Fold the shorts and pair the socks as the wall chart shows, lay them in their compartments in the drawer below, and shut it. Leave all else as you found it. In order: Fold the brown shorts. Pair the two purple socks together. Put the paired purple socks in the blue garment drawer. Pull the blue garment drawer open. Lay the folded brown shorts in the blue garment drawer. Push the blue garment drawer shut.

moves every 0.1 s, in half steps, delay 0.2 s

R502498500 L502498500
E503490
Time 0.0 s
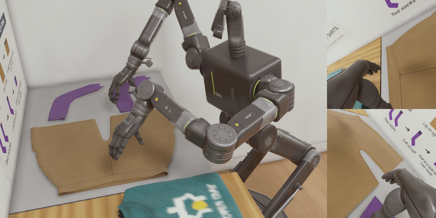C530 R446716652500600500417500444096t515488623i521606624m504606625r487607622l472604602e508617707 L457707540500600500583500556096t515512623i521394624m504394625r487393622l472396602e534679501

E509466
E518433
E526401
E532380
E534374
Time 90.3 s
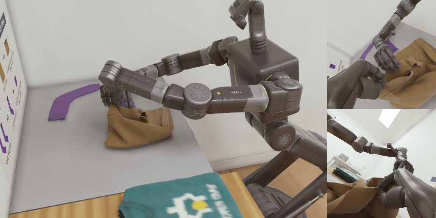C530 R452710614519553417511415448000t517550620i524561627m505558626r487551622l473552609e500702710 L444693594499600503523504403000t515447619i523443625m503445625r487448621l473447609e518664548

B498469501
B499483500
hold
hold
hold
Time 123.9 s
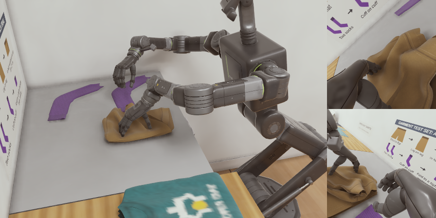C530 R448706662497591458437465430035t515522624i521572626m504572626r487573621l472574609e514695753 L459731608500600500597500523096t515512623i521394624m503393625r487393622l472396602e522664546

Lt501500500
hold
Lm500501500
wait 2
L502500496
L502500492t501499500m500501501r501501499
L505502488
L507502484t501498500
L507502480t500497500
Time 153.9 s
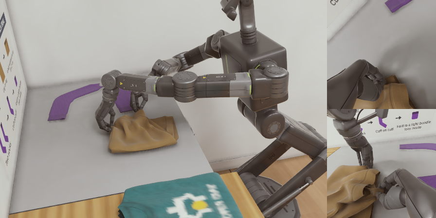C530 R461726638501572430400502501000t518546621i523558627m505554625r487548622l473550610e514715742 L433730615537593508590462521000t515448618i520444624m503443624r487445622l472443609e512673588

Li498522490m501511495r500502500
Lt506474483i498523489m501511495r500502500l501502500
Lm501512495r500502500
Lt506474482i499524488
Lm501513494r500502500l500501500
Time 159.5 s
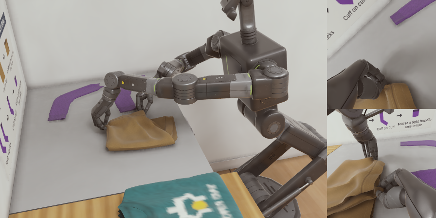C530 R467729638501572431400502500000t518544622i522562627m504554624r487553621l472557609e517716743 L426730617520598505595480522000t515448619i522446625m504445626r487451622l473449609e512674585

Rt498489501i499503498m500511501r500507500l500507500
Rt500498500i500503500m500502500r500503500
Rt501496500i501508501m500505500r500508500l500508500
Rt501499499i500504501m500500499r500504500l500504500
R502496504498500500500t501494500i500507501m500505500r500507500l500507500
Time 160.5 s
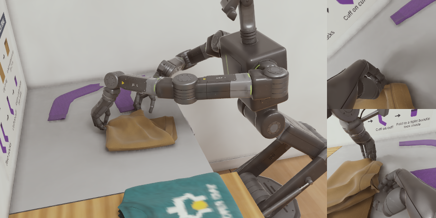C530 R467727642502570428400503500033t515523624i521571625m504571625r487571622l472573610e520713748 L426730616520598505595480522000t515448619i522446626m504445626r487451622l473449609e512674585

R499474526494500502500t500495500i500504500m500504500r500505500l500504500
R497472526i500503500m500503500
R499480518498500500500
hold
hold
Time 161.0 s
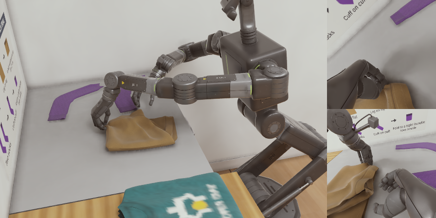C530 R466722648502567426400502500042t515518624i521575626m504575625r487576622l472578610e523705754 L426730616520598505595480522000t515448619i522445626m504445626r487451622l473449609e512674585

hold
R498480496504502500500t500502500i500499500m500499500r500495500l500496500
R496462492508502502500t501511498i500494499m500497499r500493500l500494500
R495458486510500503500t500503500i500497500m500498500r500498500l500500499
R493466482510500503500t500504500i500495500m500493500r500496500l500497500
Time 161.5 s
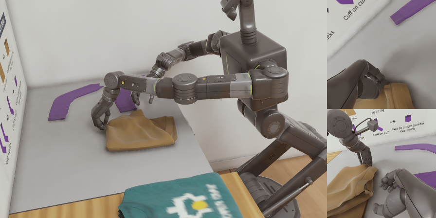C530 R466718648501569427400501501039t515521624i521574625m504575625r487573622l472574610e520705753 L426730616520598505595480522000t515448619i522445626m504445626r487451622l473449609e512674585

R489478479510500503500t500502501i500496500r500495500l500495500
R485488475510500501500t500506500i500495500m500493500l500495500
R482494469508498500500t500504500i500495500m500495500r500494500l501495500
R478494461508498500500t500504500i500495500m500495500r500494500l501494500
R474494455508498500500t500504500i500495500m500495500r500494500
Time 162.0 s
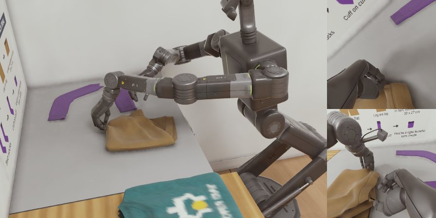C530 R462713642500575434400500500024t515528624i521567625m504566625r487566622l472569609e511708743 L426730616520598505595480522000t515448619i522445626m504445626r487451622l473449609e512674585

R474494453510500501500t500504500i500495500m500495500r500494500l500495500
R476496455508500502500t500504500i500495500m500495500l500495500
R480500461508498502500t500504500i500495500m500496500r500497500
R480514467506500500500t500504500m500497500
R481528473504500500500t500504500m500499500l500498500
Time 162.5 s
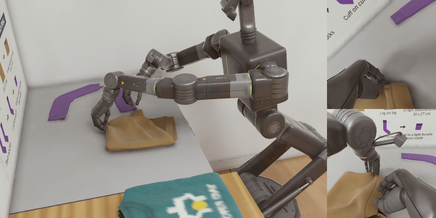C530 R455713631501580440400500499011t515533624i521559626m504558625r487558622l473560609e500710729 L426730616520598505595480522000t515448619i522446626m504445626r487451622l473449609e512674585

R489538477504500500500t500510497i500494498m500497499l500499500
R495538482504500500500t499501500i500499500m500499500e501510488
R504534490t500504498i500497499m500498499
R514528497t501508498i500496499m500498499
R520526501t500498501i500502500m500501500
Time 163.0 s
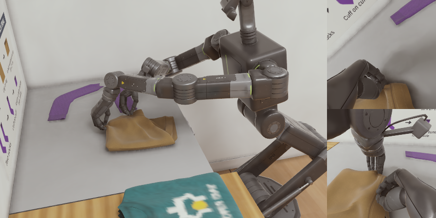C530 R452723626501582442400501499001t515539623i521555625m504556625r487557622l473559609e500713724 L426730616520598505595480522000t515448619i522446626m504445626r487451622l473449609e512674585

R524520503i500502501m500501501r500498500l500498500
R526510505t500499500i500499500m500499500r500493500l500493500
R528504505t500504498i500496499
R528500505t500503499i500497499
R532500506t500499500i500499500
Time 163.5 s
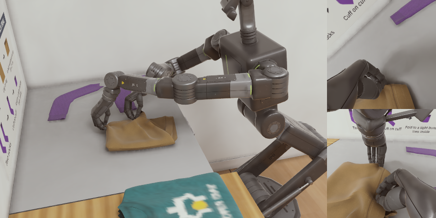C530 R457728627501582442400500499000t516542623i521554625m504555625r487552622l472553610e503716727 L426730616520598505595480522000t515448619i522446625m504445626r487451622l473449609e512674585

R534500506t500498501
R534500508t500498501
R534498508t500498501i499500500m500501500
R536498508m500500501r500498499
R536498506
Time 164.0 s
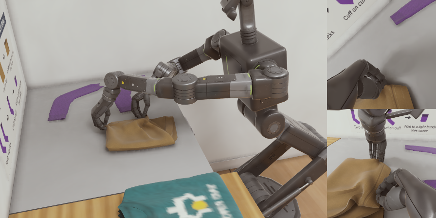C530 R465728629501582442400500499000t515540623i521553625m504555625r487551622l473552609e506717730 L426730616520598505595480522000t515448619i522446625m504445626r487451622l473449609e512674585

R534498506t500499500i501500500
R534498508l500499500e507496514
R536498508t500498501i501503501m500502500r500507500l500504500
R538496508l501506500
R530498506i500502500
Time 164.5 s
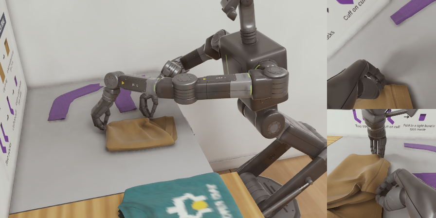C530 R474728631501582442400500499001t515539624i521554625m504555626r487550621l472552609e509717733 L426730616520598505595480522000t515448619i522446625m504445626r487451622l473449609e512674585

R516498503l500504500
hold
hold
hold
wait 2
R504494500i500501500r500501500 L502496498
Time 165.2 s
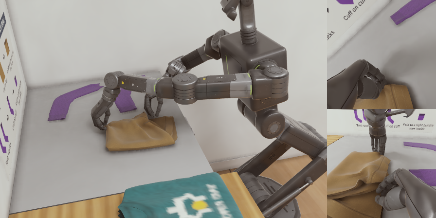C530 R478728632501582442400501499004t515537625i521556625m504557626r487556621l473559609e510718734 L426730616520598505595480522000t515448619i522446625m504445626r487451622l473449609e512674585

R506490502502502500500t500499500m500501500l500501500 L500498500t504479487i497520490m501510494r500498500l500498500
R508486502 L498498500t502499499i498507497m501503498r500494500l500495500
R506486502502502502500i500501500r500501500l500501500 L498498500t500513504i499499499m501499499r500492500l500496499
R504484502504502502500t500499500l500501500 L498496498t500521505i499493500m501494500r501491500l500493500
R504484500504502500500i500501500m500501500r500501500 Lt499519506i499498500m500497500r500496500
R502482500 L500496498500500500500t500520504i499493500m500493500r500493500l500492500
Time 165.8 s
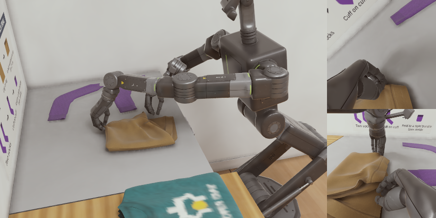C530 R479726633500583444400500500006t515536625i521557625m504557626r487558621l473560609e508717733 L425730616520598505595480522000t515451620i522444625m504443626r487444622l473445609e512674589

R500482500502502500500t500498500i500502501m500502500r500502500l500502500 L498496498t500505501i499497500m500498500r500497500
R500480502504504500500i500502500 L500494498t500504500i500495500m500495500r500494500l500493500
R498478502506504500500t500498500m500502500r500502500l500502500 L500492498500500502500t500498499i500499500m500499500r500498500l500497500
R494474504508506500500t500497500i500502500m500503500r500503500l500503500 L500482494t500502499i500496500m500496500r500495500l500495500
R488470505512508499500t500498500m500502500r500502500l500502500 L500470496500500504500t500500499i500499500m500499500r500498500l500498500
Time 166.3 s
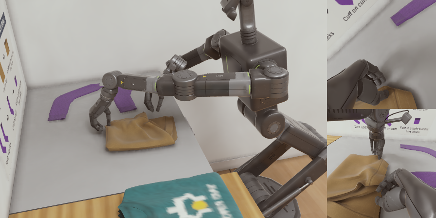C530 R478721634499584446400500503010t515534625i521559625m504559626r487560621l473562609e505715730 L424729616520598505595480522020t515471625i521437625m504436625r488436622l473435609e512674592

R482468509512508499500t500496500i500504500m500503500r500504500l500503500 L502460496500500506500t500504500i500495500m500496500r500496500l500496500
R477470511512508499500t500499500i500502500m500501500r500501500l500501500 L502458494498500506500t500502500i500498500m500498500r500498500l500498500
R477476511512510501500t500496500i500504500m500504500r500504500l500504500 L500462494t500504500i500496500m500496500r500496500l500496500
R476480509512510501500t500499500i500502500m500502500r500501500l500502500 L500468494500498504500i500498500m500498500r500498500l500498500
R476486509512510499500t500496500i500504500m500504500r500504500l500504500 L503476482500496504500t500503500i500497500m500497500r500497500l500497500
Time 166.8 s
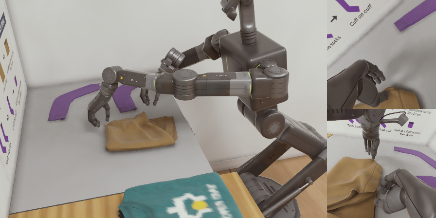C530 R473714637496589455400500510017t515531625i521563625m504563626r487563621l472565609e498710724 L423721615516599503596484522026t515474624i521433625m504433626r487432622l473430609e512670588

R472490507512510497500t500499500i500501500m500501500r500501500l500501500e483478487 L502480462498492504500t500502500
R470492504510510499500t500496500i500503500m500503500r500504500l500503500e482470495 L505482444500490504500t500503500i500498500m500498500r500498500l500498500
R468490506510510499500t500498500i500501500m500501500r500501500l500501500e482464501 L507482432500492504500i500498500m500498500r500498500l500498500
R466492508510510499500t500496500i500503500m500503500r500503500l500503500e482468497 L510484418498492504500l500498500
R464492506510510499500t500499500i500501500m500501500r500501500l500501500e482466495 L511484410498490504500t500502500i500498500m500498500r500498500l500498500
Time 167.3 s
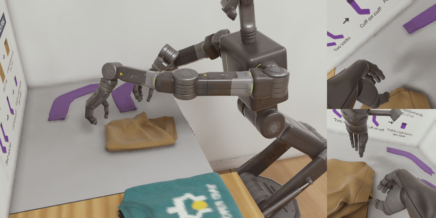C530 R465712640494593465402500519025t515527625i521567625m504567626r487568621l472569609e493703721 L422716607512599504595487528034t515477624i521429625m504429626r487428622l473427609e512667576

R462494504510510499500t500497500i500504500m500503500r500503500l500504500e482462493 L511488404500490504500l500498500
R460492502510510499500t501499500i500502500r500501500l500502500e482460491 L509486402500492506500t500502500i500498500m500498500r500498500l500498500
R460494500510512497500t501497500i500503500m500503500r500503500l500503500e485470483 L511488406498492504500t500502500
R460494498510512497500t500498500i500501500m500501500r500501500l500501500 L510490414498492504500t500502500i500498500m500498500r500498500l500498500
R458494494510510499500t500496500i500503500m500503500r500504500l500503500 L508492424500490504500t500502500
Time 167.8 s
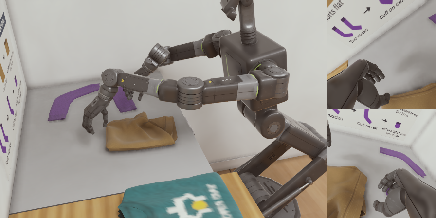C530 R454711642493596474404501528032t515524625i521570626m504570626r487570621l472573609e488694719 L424713582508600503593492536039t515480624i521426625m504426626r487425622l473423609e517666556

R458496490510510499500t500498500i500501500m500501500r500502500l500501500e484478469 L505498434500490504500t500502500i500498500m500498500r500498500l500498500e514498469
R457498488510510499500t500497500i500503500m500503500r500503500l500503500e482474465 L505496444498492504500r500499500
R455498484510512499500t500499500i500501500 L504496454498494504500r500499500
R451500480510512497500t500497500i499503500m500503500r501502500l500503500 L504500460498494502500i500499500
R447500477508512496500t500499500i499501500l500501500 L502502462500494502500t500502500i500499500m500499500r500499500l500499500
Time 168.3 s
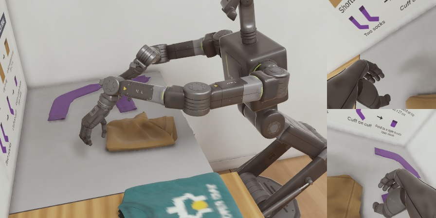C530 R442711640494599484407500538039t515520625i522574626m504573626r487574622l472576610e484689710 L425712564504600502590496543044t515482624i521424625m504424626r487423622l473421609e521665547

R443504475508512496500t500497500i500502500m500502500r500502500l500502500 L502504462500492502500
R439504471510512497500t500498500 L502504466498492502500i500499500m500498500r500498500l500498500
R436506465510510497500t500497500i500503500m500502500r500502500l500502500 L502504470498494504500r500499500
R434506463508510496500i500502500 L503508474498494504500t501501500i500498500r500499500
R432508461508512496500t500498500i500502500m500502500r500502500l500502500 L503510478498494502500i500499500r500499500
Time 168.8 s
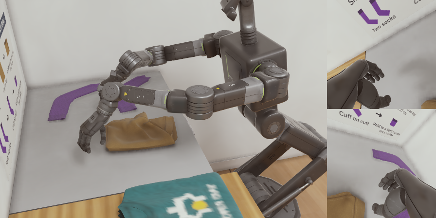C530 R427712633498600494412501548044t515517625i521576626m504576626r487577622l472579610e481685692 L424713555502600501587498549047t514484624i521423625m504422626r487422622l473420609e522667544

R436506461508512498500 L501508484498494502500
R461504476506506500500i500501500 L500504492
L502500498
hold
hold
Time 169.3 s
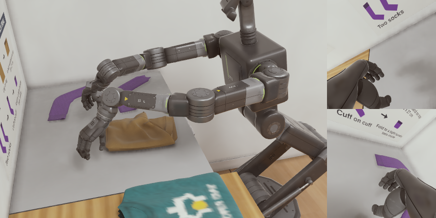C530 R412714625501600501416501555049t515515625i521578626m504579626r487579621l472581610e482679674 L424716550500600500585500552048t515485624i521421625m504421626r487421622l473419609e523668543

hold
hold
hold
R502498502 L502498502
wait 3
B501501497
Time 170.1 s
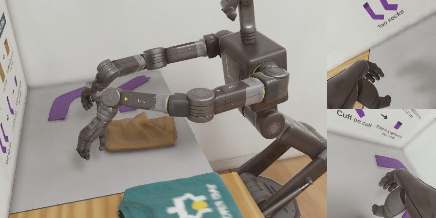C530 R412714625500600500416500555049t515515625i521579626m504579626r487579621l472581610e482679674 L424715550500600500585500552048t515485624i521421625m504421626r487421622l473419609e523668543

B505502488
R502498502 L502498502 B511504474
B516506461
B521508449
B525510439
B528511432
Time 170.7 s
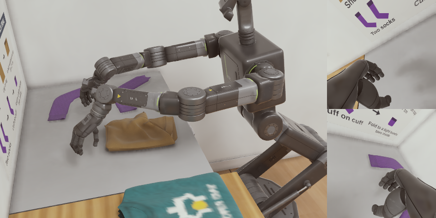C530 R407714638500600500421500562049t515515625i521579626m504579626r487579621l472581610e480679682 L412716562500600500589500545048t515485624i521421625m504421626r487421622l473419609e507668548

B530511427
B531511424
B531511425
B530510429
B527509435
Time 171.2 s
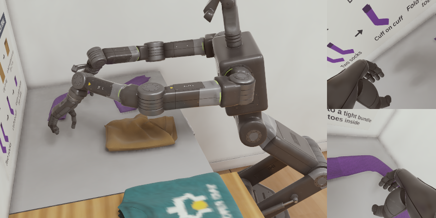C530 R399714677500600500440500580049t515515625i521579626m504579626r487579621l472581610e481679700 L384716602500600500598500520048t515485624i521421625m504421626r487421622l473419609e470668564

B523508443
B519508452
B514506465
B509504479
hold
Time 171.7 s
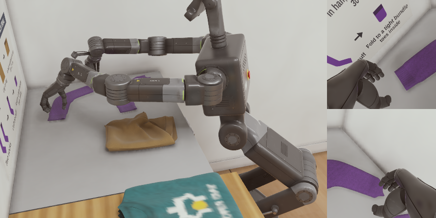C530 R400714710500600500459500591049t515515625i521579626m504579626r487579621l472581610e485679714 L369716640500600500600500498048t515485624i521421625m504421626r487421622l473419609e447668582

hold
hold
hold
hold
hold
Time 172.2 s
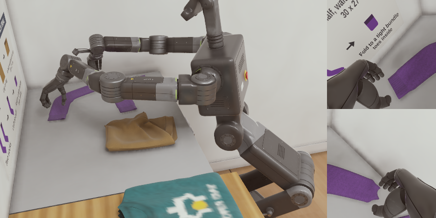C530 R401714713500600500461500592049t515515625i521579626m504579626r487579621l472581610e485679715 L368715644500600500600500496048t515485624i521421625m504421626r487421622l473419609e446668583

hold
hold
R499504505 L500504504
R494512513t500501500i500499500m500499500 L496510509500498500500t500499500i500501500m500501499r500501500l500501500
R491520517 L493518516500496500500
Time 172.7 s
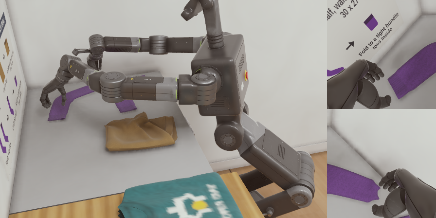C530 R400714713500600500461500592049t515515625i521579626m504579626r487579621l472581610e485679715 L368716644500600500600500496048t515485624i521421625m504421626r487421622l473419609e446668583

R490522518r500499500l500499500 L491520517r500502500
R490526515 L495522515501496502500t500495500i500502500m500501500l500501500
R492528514t500501500i500499500m500499500 L496524509t500499500i500501500
R495530510r500499500 L497528507500496500500t500495500i500503500
R498530508 L499530505t500501500i500501500
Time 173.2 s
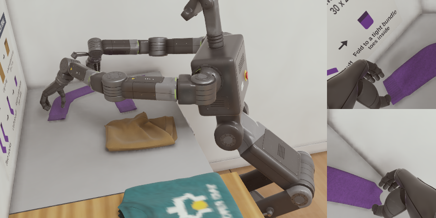C530 R397722718500600500461500592047t515516625i521578626m504578626r487578622l472580610e484681713 L365722648500600500600500499043t515482624i521423625m504423625r487423622l473420609e447672591

R499530505 L501528502500498500500
R499530505 L503526501r500501500l500501500
R501526502 L503522501499498503500
R503522501 L502520499
L502510499500498500500
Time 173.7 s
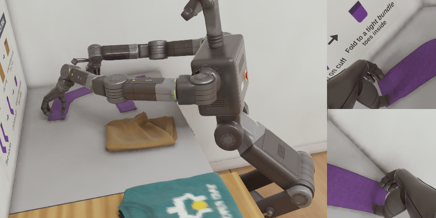C530 R396730719500600500461500592046t515516625i521577626m504577626r487578622l472580610e484685711 L365730649500600500600500501044t515482624i521424625m504423625r487423622l473421609e447676595

hold
hold
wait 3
R504498500
L503496498
hold
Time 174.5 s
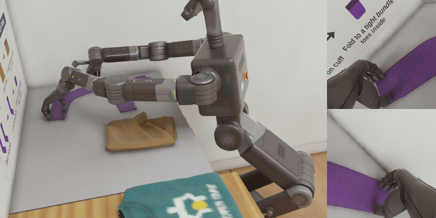C530 R396732720500600500461500592046t515516625i521577626m504577626r487578622l472580610e484686711 L364732649500600500600500502044t515482624i521424625m504423625r487423622l473421609e448677595

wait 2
L504498500
R503500501 L504502500
R503504501 L503504498
R503506498 L503504498
R503504498 L503504498
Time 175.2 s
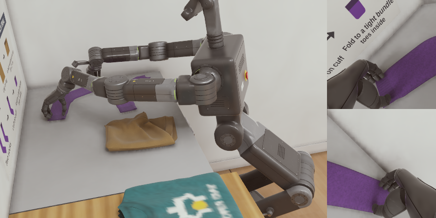C530 R396732720500600500461500592046t515516625i521577626m504577626r487578622l472580610e485686711 L364732649500600500600500502044t515483624i521424625m504423625r487423622l473421609e448677595

R503504498 L503504498
R504504500 L503504498
R504506500 L504506500
Rt500504499i500497499m500498499r500495500l501496500 Li500501500r500503500l500503500
R502506499t501514498i500492499m500496499r500493500l501493500 L504508500t500489499i500506499m500502500r500506500l500506500
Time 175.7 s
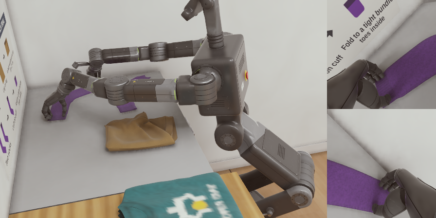C530 R396733720500600500461500592045t515517625i521577626m504577626r487578622l472580610e485687711 L365733649500600500600500502044t515482624i521424625m504423625r487423622l473421609e448678595

R502506499t502523495i500488498m500493499 Lt501477495i500512498m500506499r500505500
Rt502523494i500488498m500493499r500496500l500495500 Lt502470492i499516497m500508499
Rt502520494i500488498m500492499r500496500l500495500 Lt503469488i499518495m500511498r500504500l500504500
R503504498t500506499i500494500r500495500l500494500 Lt502484494i500511497r500506500l500505500
R505504497t499499501m500496500r500494500l500494500 Lt500497500i500506499m500505500r500507500l500507500
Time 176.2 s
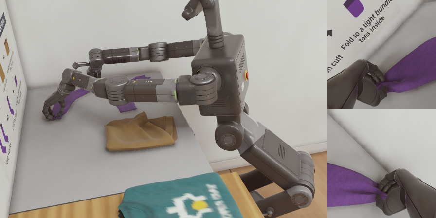C530 R396734720500600500461500592013t517539620i521564623m504569624r487570622l473572610e485687710 L364734649499600500600501502009t517458619i521438623m504430624r487429622l472427609e448678596

Rt499495503i500500501m500498501r500494500l500494500 Lt500503502i500504500m500501501r500505500l500506500
Rt499495503r500495500 L506504499t499503502i500504500m500501501r500505500l500505500
R503506498t499494503i500502501l500497500 Lt499506503i500502500l500504500
Rt500501500i500498500m500498500r500497500l500497500 Lt500500501i500503500m500502501r500503500
Rt500503499m500497500 L504506500l500502500
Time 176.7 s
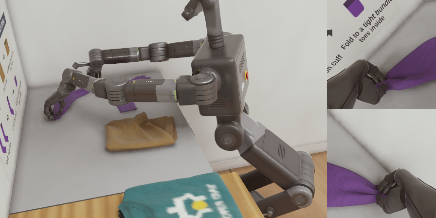C530 R396734719500600501461499592009t516538622i521560624m504564624r487561622l473563610e485687711 L365734649499600500600501502004t516458620i521441623m504437623r487439622l472437609e448678595

R505506497t501511496i500494498m500495499r500498500 Lt501489496i500507498m500504499r500502500
Rt502517493i499491497m500494499l500499500 L506508499t502485494i500510497m500505499r500502500l500502500
Rt503526487i499486495m500492498r500498500l500499500 Lt503475487i499516494m500508498r500502500
R503504498t504529483i499483493m500491497l500498500 L506506499t503474486i499517494m500507498r500502500l500502500
Rt504531481i500481492m501490496r500498500 Lt504470482i499521491m501508497r500502500l500502500
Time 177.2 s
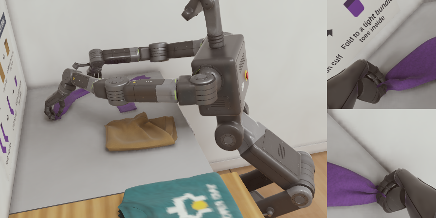C530 R396734719500600500461499592001t516542621i520558623m504559623r487559622l472561610e485687711 L365734649499600500600501502000t516456621i521442624m504442623r487442622l472440609e448678595

R503506498t505532480i500480491m501490496r500498500l500497500 Lt505469481i499522491r500503500l500503500
Rt504532480i498479491m501490496r500497500 Lt505468480i500524490m501508497l500503500
Rt503533480i494480492m500489496l500498500 L505506497r500502500
Ri498478491r500498500l500498500 Lt505468479i498525489m500510496r500502500l500502500
Rt507533480m501490496 Lt506467479r500502500l500502500
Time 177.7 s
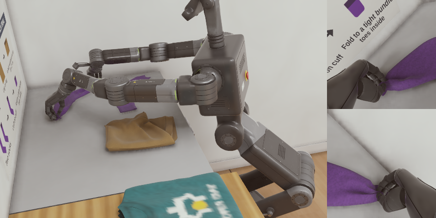C530 R396734719499600500461499592000t514544621i517558624m504557623r487555622l472557610e485687710 L365734649499600500600501502000t515455621i520442625m505444623r487445622l472443609e448678594

R504506500t507534479i504477490m502489496r500498500l500498500 Lr500502500
Li499526488l500502500
Ri502476489 Lt506466478m501510496r500502500
Rt506535478r500499500l500499500
hold
Ri499476489m500489495r500499500 Li498526488m500510495
Lt506465478
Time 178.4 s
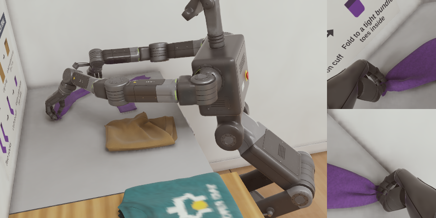C530 R396734719500600501461499592000t516543621i521557625m505556624r487553622l472555610e485687710 L365733649499600500600501502000t516455621i521443625m505445624r487449622l472446609e447678594

R504502500l500499500 L505502501
R509492499t505536478m500488495 L510490501i498527487m500511495r500501500l500501500
R512482500i498475488m500488494r500499500 L515476502
R515472502498498501500t505536477 L522462501499498498500t506464477
R518464503t505536477i498474488m501488494r500498500l500499500 L523456500r500501500l501501500
